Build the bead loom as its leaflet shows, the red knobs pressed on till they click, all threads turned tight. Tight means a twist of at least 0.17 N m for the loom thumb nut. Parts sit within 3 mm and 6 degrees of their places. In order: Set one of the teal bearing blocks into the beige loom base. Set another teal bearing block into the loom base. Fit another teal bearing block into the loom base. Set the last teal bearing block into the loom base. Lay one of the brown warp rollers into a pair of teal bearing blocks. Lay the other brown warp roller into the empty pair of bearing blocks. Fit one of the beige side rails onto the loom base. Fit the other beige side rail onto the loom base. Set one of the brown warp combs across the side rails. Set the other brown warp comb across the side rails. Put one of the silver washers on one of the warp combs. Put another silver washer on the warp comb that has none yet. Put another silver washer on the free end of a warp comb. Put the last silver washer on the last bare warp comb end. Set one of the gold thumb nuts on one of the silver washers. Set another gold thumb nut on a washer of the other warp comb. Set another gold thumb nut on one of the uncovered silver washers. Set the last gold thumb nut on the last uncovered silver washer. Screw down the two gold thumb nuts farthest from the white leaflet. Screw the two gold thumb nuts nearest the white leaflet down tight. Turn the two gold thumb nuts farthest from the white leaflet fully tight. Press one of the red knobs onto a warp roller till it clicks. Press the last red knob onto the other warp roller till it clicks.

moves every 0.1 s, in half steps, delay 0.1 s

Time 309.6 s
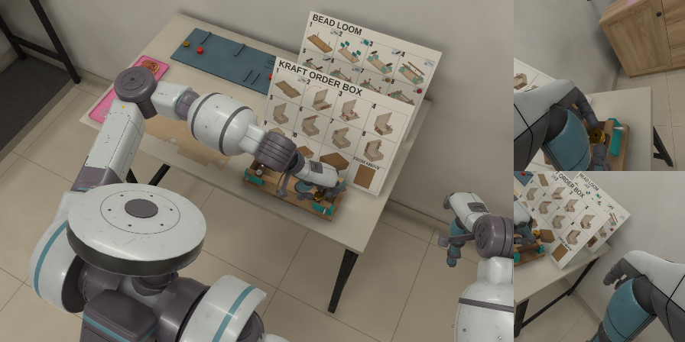C558 R600755366500600500513500599085t522486652i522629653m508554593e574740238 L529796412501600501401501488017t525468633i525415635m508446593e404748471

Rt500509501i500486501 L480454513500488500500
Rt500510500i500489500 L458454527500480500500
Rt500510500i500490500 L429462545500472500500e428472509
Rt500510500i500490497 L405478564500466500500e401482509
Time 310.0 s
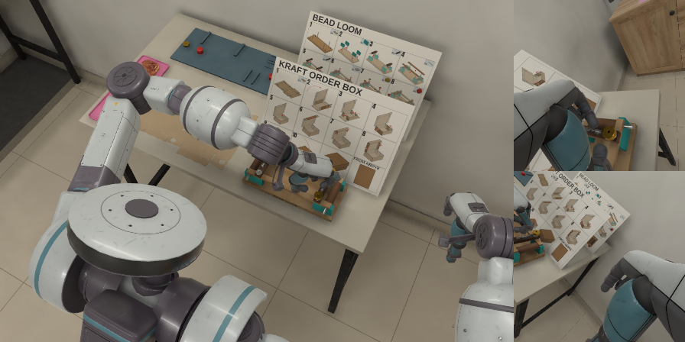C558 R600755366500600500513500599064t522498653i522611654m508554593e574740238 L523787416501600501402502478017t525468633i525415635m508446593e400743471

Rt500510500i501490491 L394494577500464500500e384494507
Rt500510499i502490486 L393500584500464500500e378498501
Rt500510495i502491485 L395500587499464503500e376496496
Rt501510487i502491490 L397500591499464503500e379500489
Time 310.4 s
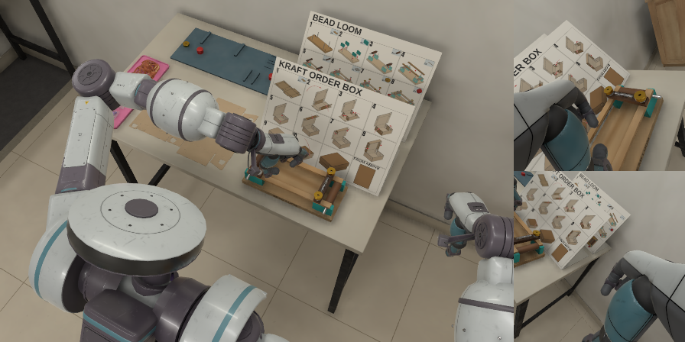C558 R600755366500600500513500599046t522509653i523597645m508554593e574741238 L505785429502600501410502457017t525468633i525415635m508446593e377741473

Rt502511482i501491496 L401500595499464503500e383502485
Rt501509486i500497499 L404500601499464503500e394504479
Rt501508493i501497500 L409498605499464503500e399506476
Rt500509498i500497500 L412500608499464503500e407506474
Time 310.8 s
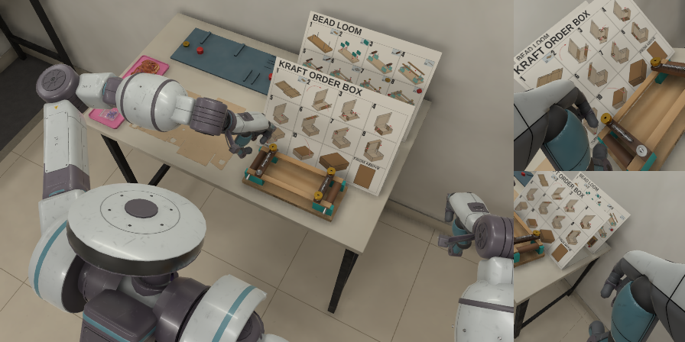C558 R600755366500600500513500599025t524525634i525587635m508554593e574740238 L482785451501600500425501433017t525468633i525415635m508446593e353742469

Rt500499502i501496499m500500499 L418500609501464502500e421506474
Rt501508498i502487496m500500497 L421500612501464502500e430502474
Rt500501499i500499500m500501500 L423500615501464502500e439506475
Rt500502498i499502501m500500501 L427500618501464502500e448504478
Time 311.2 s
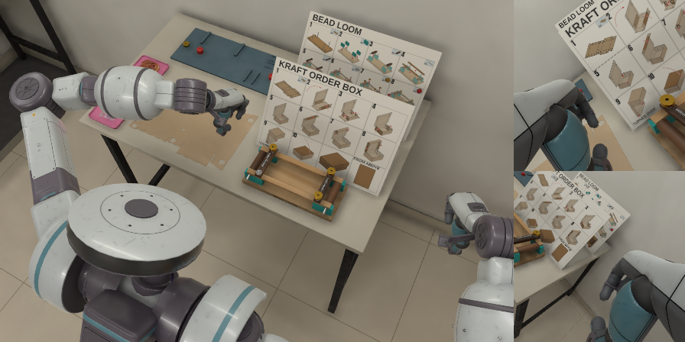C558 R600755366500600500513500599014t524532634i527577633m508554591e574740238 L464785474500600500445500417017t525468633i525415635m508446593e336743464

Rt499500500i499506502 L429504619501464502500e461506482
L432506620501464502500e475504486
Rt500501500 L437514620501464502500e482510491
L440520622501464502500e488508495
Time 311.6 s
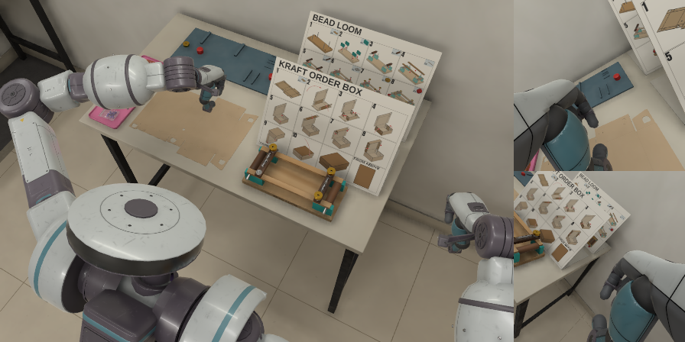C558 R600755366500600500513500599016t524533633i526583635m508554593e574740238 L450785498500600499467499405017t524468633i525415635m508446593e327744460

L443528623501464502500e497508499
L446528624503464501500
L449532622503464501500
L453532625503466501500
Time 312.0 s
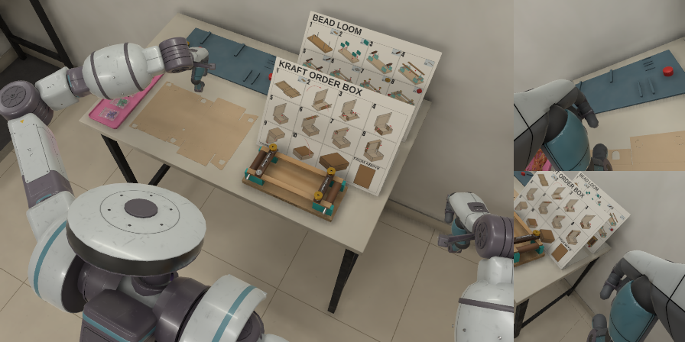C558 R600755366500600500513500599015t524533633i526583635m508554593e574740238 L438791523500600499492499400017t524468633i525415635m508446593e325746459

L454530626503466501500e531508515
L454532626504464500500e540504520
L458530626504464500500e548506522
L458532626504464500500e556510525
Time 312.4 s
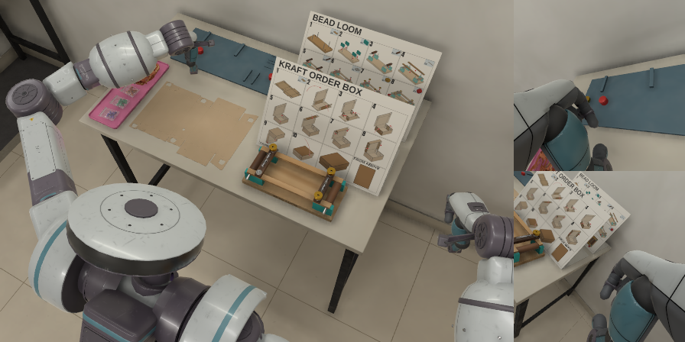C558 R600755366500600500513500599015t524533633i526583635m508554593e574740238 L428797548500600499517499402017t525468633i525415635m508446593e331748462

L463530626503466501500e569510527
L465530622503466501500e578510527
L470526613505468502500e581510525
L474526600505472502500e583510524
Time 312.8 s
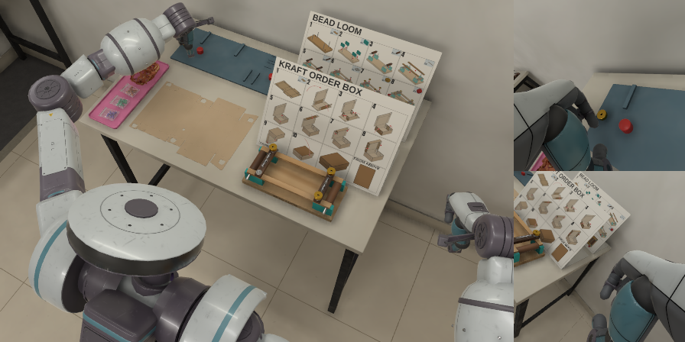C558 R600755366500600500513500599015t524533633i526583635m508554593e574740238 L419803573500600499541499409017t525468633i525415635m508446593e344750467

L481520576504480503500
L489514551503486501500
L498506526
hold
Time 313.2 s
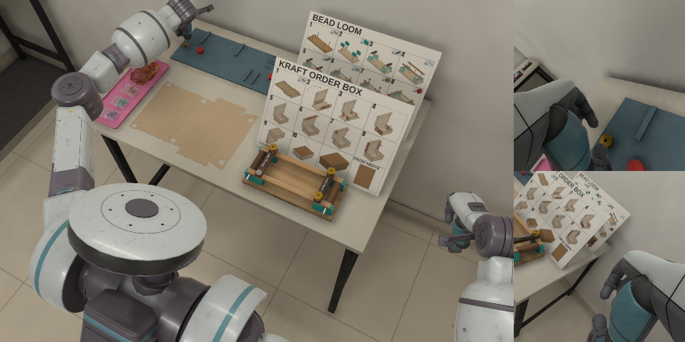C558 R600755366500600500513500599015t524533633i526583635m508554593e574740238 L415806587500600500552500415017t524468633i525415635m508446593e358752471

L503500501
hold
hold
hold
L500510500
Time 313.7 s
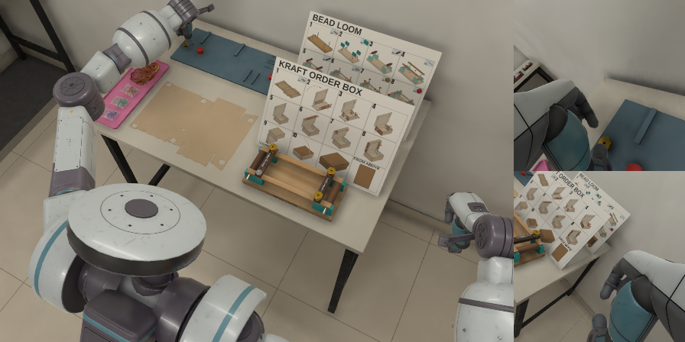C558 R600755366500600500513500599015t524533633i526583635m508554593e574740238 L415806588499600501553501415017t524468633i525415635m508446593e359752471

L497522499
L497536499
L497542499
L499534498
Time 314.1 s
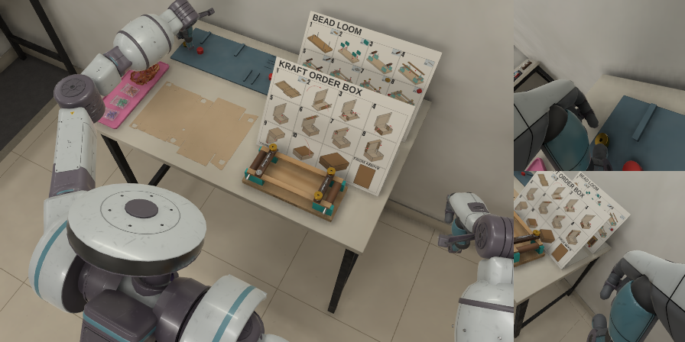C558 R600755366500600500513500599015t524533633i526583635m508554593e574740238 L415811588499600501553501415017t524468633i525415635m508446593e359754471

L500518500t499498500i500502500
L502506499t500495500i501505500
Li501505500
Lt500497500i501505500
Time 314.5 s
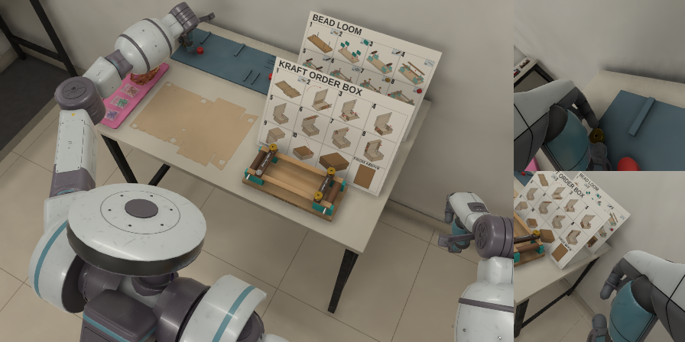C558 R600755366500600500513500599015t524533633i526583635m508554593e574740238 L415815587499600501553501415013t524465633i526418635m508446593e359756471

Li500505500
Lt500503500i499500500
Lt500499499i500503499m500500499
L500502500t501495497i501506497m500501496
Lt501492497i502509496
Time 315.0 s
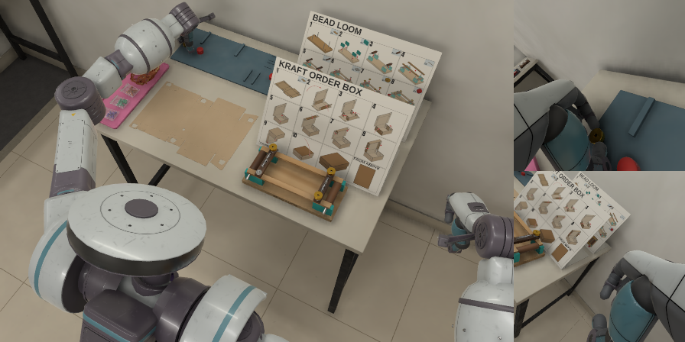C558 R600755366500600500513500599015t524533633i526583635m508554593e574740238 L415815587499600501553501415011t524465633i526421635m508446592e359756471

Lm500500496
Lt500491497i501509497m501500496
R493502504500498500500 L500492500m501500496
R480508513500494500500 L501482497500502500500m500500496
